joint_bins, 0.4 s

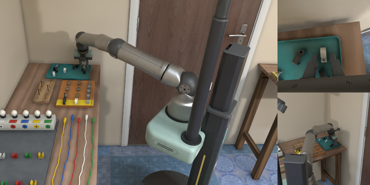R joints -7 76 -47 43 36 59 36, 788 -157 33, 17 -26 -95, -83 -56 0, 27. Torso joints 458. Base. Camera -283 1067 866, 40 -75 -53, -85 -52 8

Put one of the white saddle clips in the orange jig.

129 131 129 126 128 127 129 63 128 128 128 128
